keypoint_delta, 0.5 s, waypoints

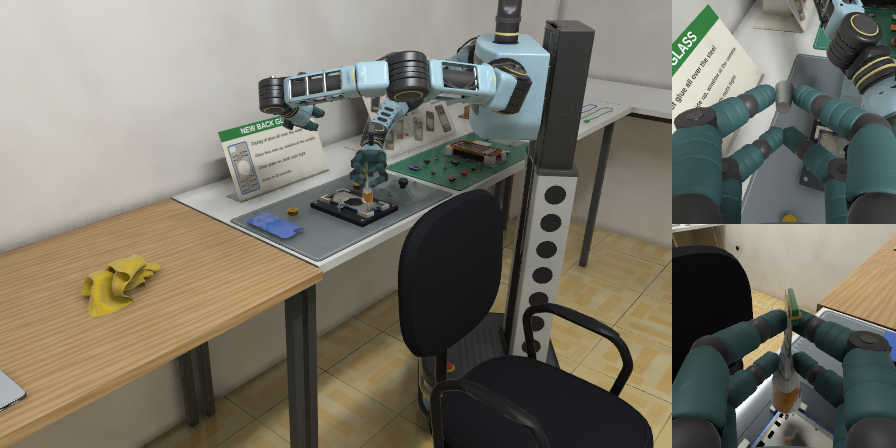R 82 566 1480, -11 17 -98, -99 0 11, 0, tips 19 -4 129, 19 9 129, -19 13 129, -19 -10 129. L -68 445 1579, 34 48 81, 89 11 -44, 10, tips 18 13 130, 19 -13 131, -19 -6 131, -19 5 131. Base. Camera 685, 0 43 90, 100 0 0

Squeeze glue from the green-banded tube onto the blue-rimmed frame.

R506501509503498500503498500t500518489i499471481m499470481r499531480 L499500500493499504511501496t500492497i500512495m500515493r500485492 B500500500
